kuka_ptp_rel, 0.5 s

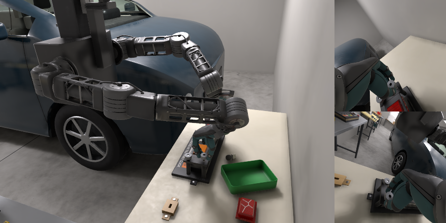R joints 86 13 -97 33 120 -109 -135, 599 -171 976, 1 0 -100, -93 38 -1, 19, tips 15 27 124, 24 61 126, 6 61 125, -10 42 56. L joints 95 13 -108 72 78 -105 142, 599 130 982, 0 0 -100, -7 -100 0, 18, tips 15 -29 124, 24 -62 126, 7 -63 125, -10 -42 56. Torso joints 368. Base. Camera 770 -866 1517, -36 82 -45, 93 37 -6

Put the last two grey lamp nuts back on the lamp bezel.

R: PTP_REL {A1 -0.44, A2 1.34, A3 0.19, A4 2.30, A5 -0.18, A6 0.86, A7 0.72}
R: GRIP(4.0)
L: PTP_REL {A1 -0.61, A2 -0.15, A3 -0.09, A4 -0.11, A5 -0.31, A6 0.33, A7 0.30}
L: GRIP(3.9)
L: SET_thumb({thumb_x -0.9, thumb_y 0.8, thumb_z 0.6})
L: SET_index({index_x -0.3, index_y 1.1, index_z -0.2})
L: SET_ring({ring_x 0.0, ring_y -0.9, ring_z -0.8})
